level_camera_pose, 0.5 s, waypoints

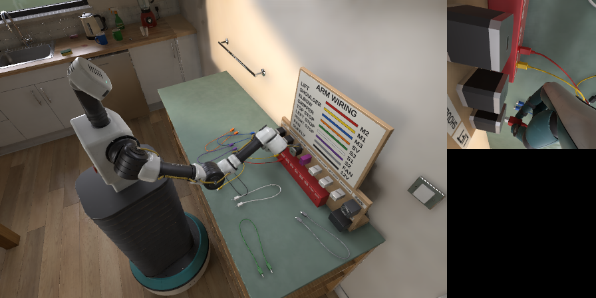R 201 878 921, 7 9 99, -12 99 -8, 1, tips 16 34 124, 17 56 126, 6 45 63, -10 43 56, -22 41 51. Base. Camera 1039, -5 72 69, 100 6 0
R550720480507509599488599492001t500500500i500500500m500500500r500500500l500500500 B500500500

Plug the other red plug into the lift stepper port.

R552719481507509599488599492000t504528488i505470484r501499499l501499500
